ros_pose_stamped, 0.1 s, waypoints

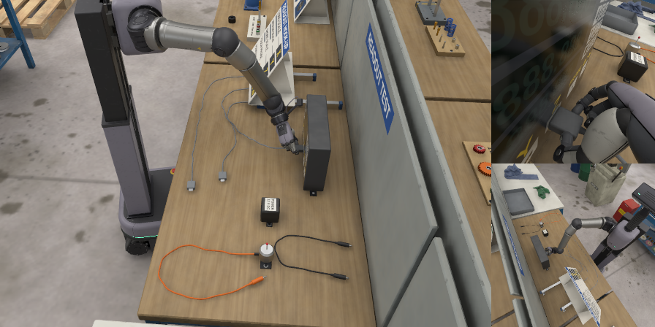R 557 -405 52, 54 -10 -84, -24 -97 -4, 13, tips 11 21 91, 14 57 92, 5 38 52, -8 36 47. Base. Camera 189 -1521 1135, 11 70 -71, 99 -15 0
pose: {position: {x: 0.5567, y: -0.4050, z: 0.0519}, orientation: {x: 0.951, y: -0.124, z: 0.284, w: 0.015}}
gripper: {position: 0.0135}
thumb: {thumb_x: 0.0109, thumb_y: 0.0211, thumb_z: 0.0907}
index: {index_x: 0.0142, index_y: 0.0569, index_z: 0.0921}
middle: {middle_x: 0.0050, middle_y: 0.0375, middle_z: 0.0524}
ring: {ring_x: -0.0081, ring_y: 0.0356, ring_z: 0.0472}
base: {forward: 0.0000, left: 0.0000, turn_left: 0.000}

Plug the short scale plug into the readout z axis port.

pose: {position: {x: 0.5573, y: -0.4031, z: 0.0538}, orientation: {x: 0.951, y: -0.117, z: 0.286, w: 0.016}}
gripper: {position: 0.0000}
thumb: {thumb_x: 0.0164, thumb_y: 0.0399, thumb_z: 0.0822}
index: {index_x: 0.0184, index_y: 0.0372, index_z: 0.0807}
middle: {middle_x: 0.0050, middle_y: 0.0376, middle_z: 0.0532}
ring: {ring_x: -0.0081, ring_y: 0.0347, ring_z: 0.0480}
base: {forward: -0.0003, left: 0.0000, turn_left: 0.000}
